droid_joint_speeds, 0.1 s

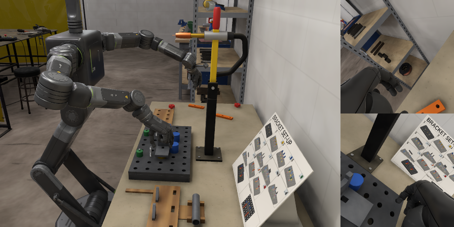R joints 81 75 -106 122 39 -49 67, 415 -313 97, 0 1 -100, 100 2 0, 32, tips 15 16 124, 15 83 125, 6 44 75, -10 40 66, -22 39 60. L joints 88 48 -110 69 57 -72 101, 572 470 103, 0 2 -100, -38 -92 -2, 36, tips 15 -21 124, 24 -72 126, 6 -72 125, -10 -40 66, -21 -39 60. Torso joints 376. Base. Camera 519 -1345 670, -6 92 -39, 100 7 0

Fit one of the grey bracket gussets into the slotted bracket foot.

[-0.06, 0.21, -0.01, -0.18, 0.15, 0.37, -0.25, 0.80, -0.001, 0.017, 0.000, 0.000, -0.041, 0.001, 0.000, 0.000, 0.000, 0.000, 0.000, 0.000, 0.000, 0.000, 0.000, 0.00, 0.00, 0.00, 0.00, 0.00, 0.00, 0.00, 0.63, 0.000, 0.000, 0.000, 0.000, 0.000, 0.000, 0.000, 0.000, 0.000, 0.000, 0.000, 0.000, 0.000, 0.000, 0.000, 0.000, 0.000, 0.000, 0.00]
